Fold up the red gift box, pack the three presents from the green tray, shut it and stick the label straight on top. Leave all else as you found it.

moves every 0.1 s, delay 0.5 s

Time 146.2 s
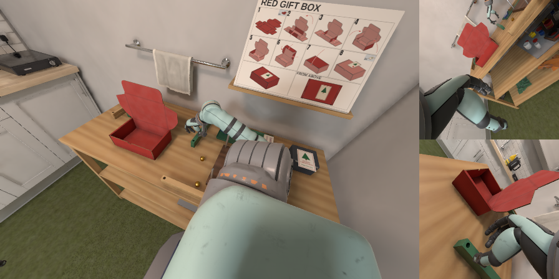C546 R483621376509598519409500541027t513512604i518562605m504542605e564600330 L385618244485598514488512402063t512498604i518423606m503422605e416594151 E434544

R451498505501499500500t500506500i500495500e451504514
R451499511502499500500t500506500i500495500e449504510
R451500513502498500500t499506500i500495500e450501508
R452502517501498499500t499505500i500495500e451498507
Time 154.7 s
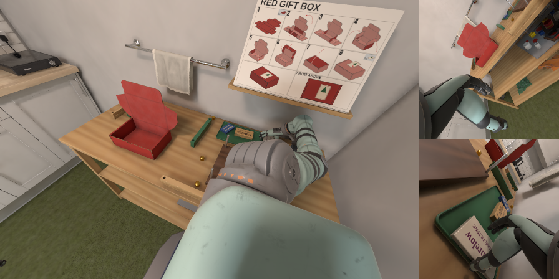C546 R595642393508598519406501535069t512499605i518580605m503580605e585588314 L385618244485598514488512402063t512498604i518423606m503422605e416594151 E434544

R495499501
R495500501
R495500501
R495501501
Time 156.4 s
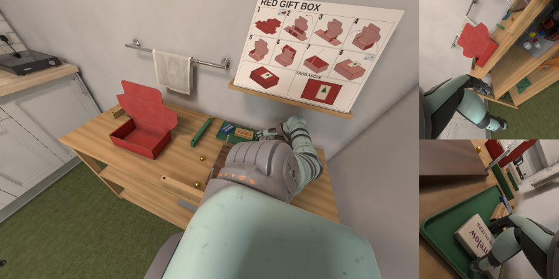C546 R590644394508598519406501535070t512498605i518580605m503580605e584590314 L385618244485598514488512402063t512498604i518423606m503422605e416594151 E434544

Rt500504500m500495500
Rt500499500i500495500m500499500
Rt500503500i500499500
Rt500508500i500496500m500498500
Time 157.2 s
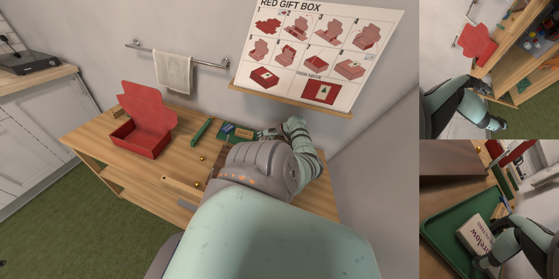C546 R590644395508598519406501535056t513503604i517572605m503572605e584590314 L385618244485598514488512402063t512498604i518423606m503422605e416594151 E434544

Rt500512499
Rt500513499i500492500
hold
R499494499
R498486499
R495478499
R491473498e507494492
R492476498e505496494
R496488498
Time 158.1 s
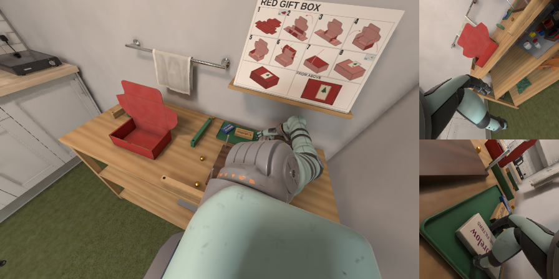C546 R590644395508598519406501535054t513506605i518572605m503572605e584590314 L385618244485598514488512402063t512498604i518423606m503422605e416594151 E434544

R499496499
hold
hold
R478497504500501500500
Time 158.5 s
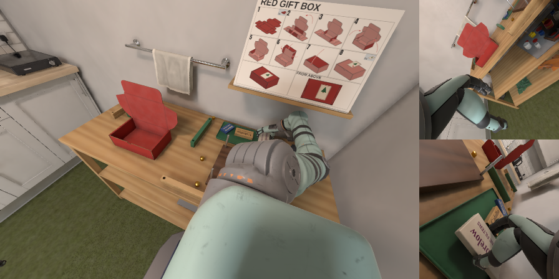C546 R587635394509598519406501535054t512506605i518572605m503572605e587587311 L384618244485598514488512402063t512498604i518423606m503422605e416594151 E434544

R456496508500503500500
R449495509500503501500
R448495510501503501500
R448496509501502501500
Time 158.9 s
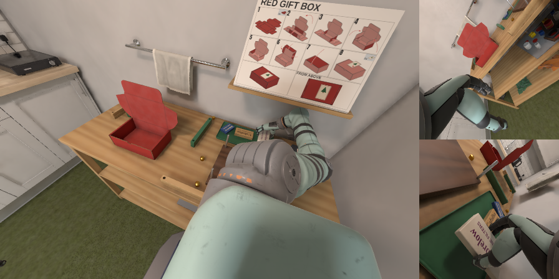C546 R587633394508598519406501535054t512506605i518572605m503572605e587587311 L385618244485598514488512402063t512498604i518423606m503422605e416594151 E434544

R449496508500502501500
R449495506500503501500e489507512
R448495504500503501500e487508512
R448495502499502501500e487506514
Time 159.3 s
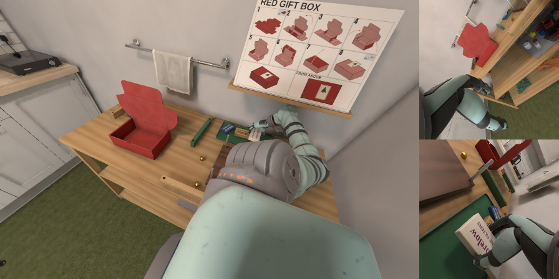C546 R572633397509598518408501538054t512506605i518572605m503572605e586589311 L385618244485598514488512402063t512498604i518423606m503422605e416594151 E434544

R449495500499502501500
R451494495
R452492489
R455490481
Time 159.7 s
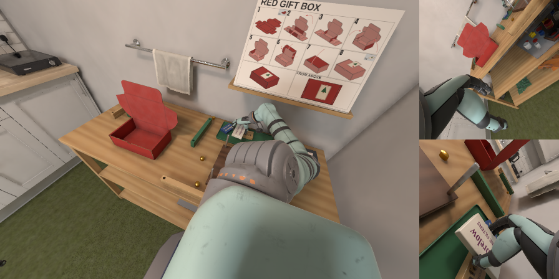C546 R549632401509598518409501542054t512506605i518572605m503572605e582592315 L385618244485598514488512402063t512498604i518423606m503422605e416594151 E434544

R457489474500499501500e493505503
R458489471500498501500e492506503
R458489471500498501500e491504506
R459489471500498500500e489503510
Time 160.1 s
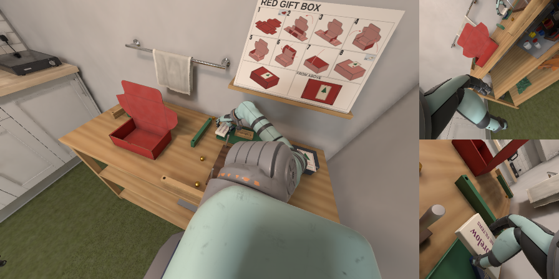C546 R526631401509598517411501545054t512506605i518572605m503572605e577594321 L385618244485598514488512402063t512498604i518423606m503422605e416594151 E434544

R459488471500498500500e487503512
R458487471500498500500e484502515
R458486471500497500500e480501518
R458487471500497501500
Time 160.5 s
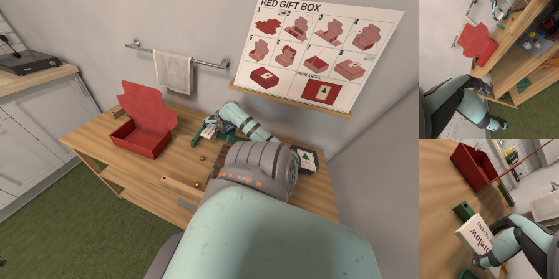C546 R506627391509598517410500544054t512506605i518572605m503572605e573596323 L385618244485598514488512402063t512498604i518423606m503422605e416594151 E434544

R458488473500498501500
R457489481500498500500
R455492489500498500500e459502522
R453496500e454505519
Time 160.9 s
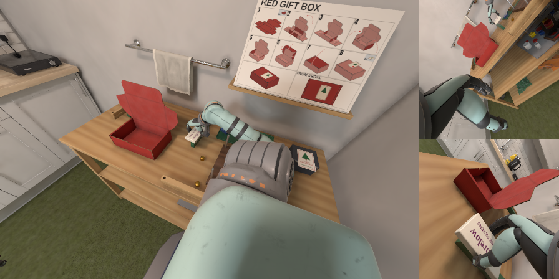C546 R488622378509598518409500541053t512506605i518572605m503572605e568597328 L385618244485598514488512402063t512498604i518423606m503422605e416594151 E434544

R451498508500498501500e451504516
R451499513e451502512
R452500517e451501508
R454502520500499501500e451499506
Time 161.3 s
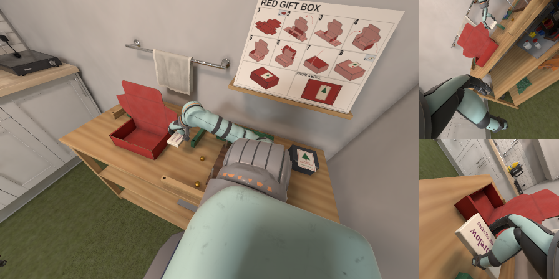C546 R469618367508598519408500538053t512506605i518572605m503572605e555597338 L385618244485598514488512402063t512498604i518423606m503422605e416594151 E434544

R455502523500498500500e452496504
R456502525
R459502524
R476502514
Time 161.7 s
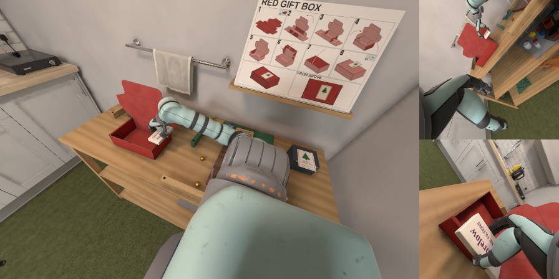C546 R447617370508598519407501537053t512506605i518572605m503572605e535598345 L385618244485598514488512402063t512498604i518423606m503422605e416594151 E434544

R493500504
hold
hold
hold
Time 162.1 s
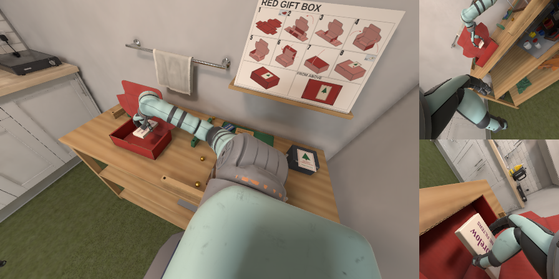C546 R427619379509598519406502535053t512506605i518572605m503572605e513596347 L385618244485598514488512402063t512498604i518423606m503422605e416594150 E434544

hold
hold
R501499500
hold
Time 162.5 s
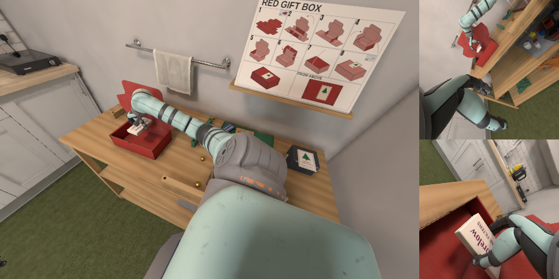C546 R420620383508598519406501535053t512506605i518572605m503572605e507594346 L385618243485598514488512402063t512498604i518423606m503422605e417594150 E434544

hold
hold
R501520498
R501542497
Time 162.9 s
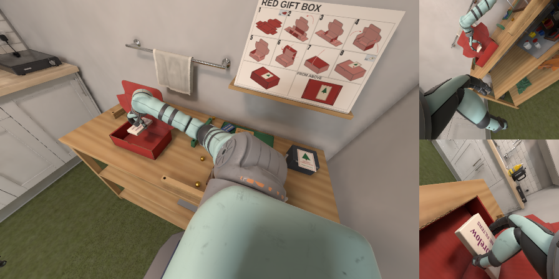C546 R420620383508598519406501535053t512506605i518572605m503572605e507595346 L385618243485598514488512402063t512498604i518423606m503422605e417594150 E434544

R501545498500499500500
R501539498
R501530498
R501520498
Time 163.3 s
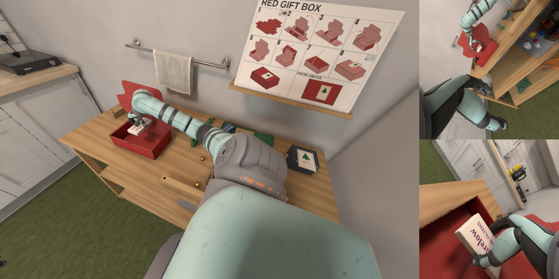C546 R420621384508598519406501535053t512506605i518572605m503572605e507595346 L385618243485598514488512402063t512498604i518423606m503422605e416594150 E434544

R501509498
hold
hold
Rt501507500i500496500m500497500
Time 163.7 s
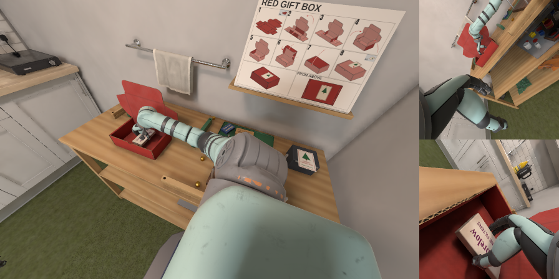C546 R421642383508598519406501534053t512506605i518572605m503572605e508601341 L385618243485598514488512402063t512498604i518423606m503422605e417594150 E434544

Rt500501500i500500501m500499500
Rt500499500i500501500m500501500
Rt500498500i500502500m500502500
Rt500498500i500502500m500503500
Rt500498500i500503500m500503500
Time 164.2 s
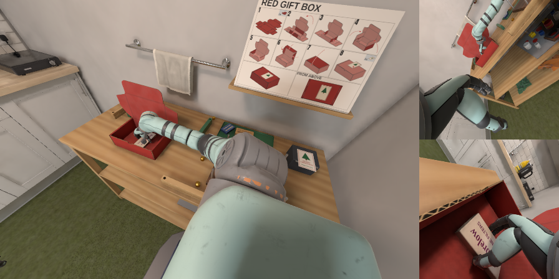C546 R420644383508598519406501534054t512506605i518572605m503572605e508602341 L385618244485598514488512402063t512498604i518423606m503422605e416594151 E434544

Rt500494500i500508500m500507500
Rt500496500i500508499
Rt500497500m500504500
Ri500501500
R500491499i500499500
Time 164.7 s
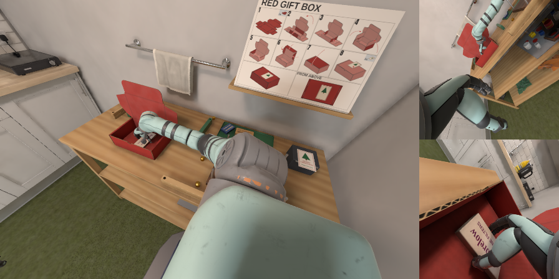C546 R421644383508598519406501534059t513503605i518574606m503574605e508602341 L385618244485598514488512402063t512498604i518423606m503422605e416594151 E434544

R500478499
R501465499
R502456499
R508456496499501500500
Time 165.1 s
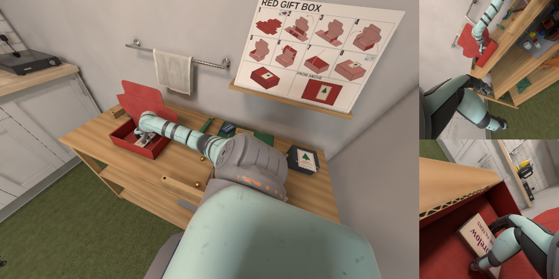C546 R421644383508598519406501534070t512499605i518582605m503580605e508602341 L385618244485598514488512402063t512498604i518423606m503422605e417594150 E434544

R517463491498502501500
R528474485497504502500
R538485479496505502500
R545492477495506502500e542508495
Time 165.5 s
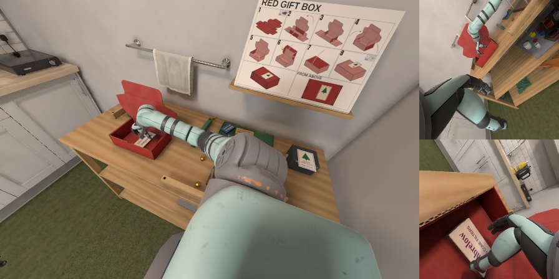C546 R421631383508598519406501534069t512498605i518580605m503580605e508598344 L385618243485598514488512402063t512498604i518423606m503422605e417594150 E434544

R549496477494508502500e545508492
R550497480494510503500e546505490
R552497484494512503500e547503487
R553497488494513503500e547501484
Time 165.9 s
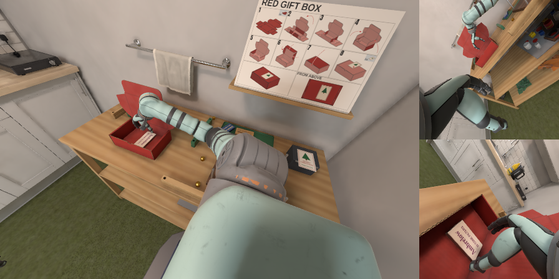C546 R430620378506599516407500538069t512498605i518580605m503580605e515597346 L385618243485598514488512402063t512498604i518423606m503422605e417594150 E434544

R553499492495515503500e545500481
R551501500496516502500e541500479
R549505511497516501500e534500478
R548508520498517500500e528501478
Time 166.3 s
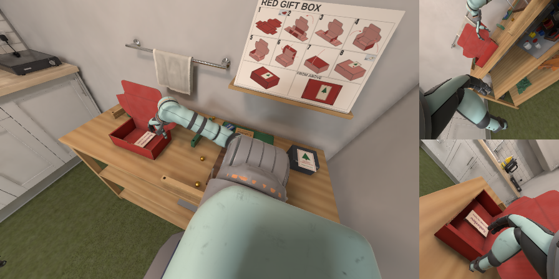C546 R450618369503600508413499550069t512498605i518580605m503580605e535600343 L385618244485598514488512402063t512498604i518423606m503422605e416594150 E434544

R547509525499518499500
R546510527500517499500
R546510528501517499500
R546510528501518499500
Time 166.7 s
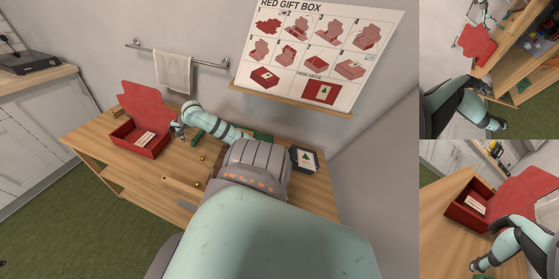C546 R472618368499600501426499568069t512498605i518580605m503580605e555601335 L385618244485598514488512402063t512498604i518423606m503422605e416594151 E434544

R545509529500518499500
R544509529500518500500
R545509530501518500500e502503493
R546508529501518499500e501503495
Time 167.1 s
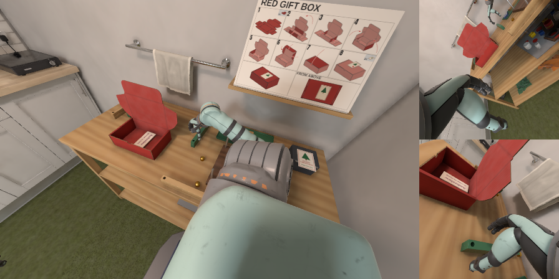C546 R492623379499600499445500584069t512498605i518580605m503580605e566601326 L385618244485598514488512402063t512498604i518423606m503422605e416594151 E434544

R546508526501518499500
R548507521501518500500
R551506515500518500500
R553505509500518499500
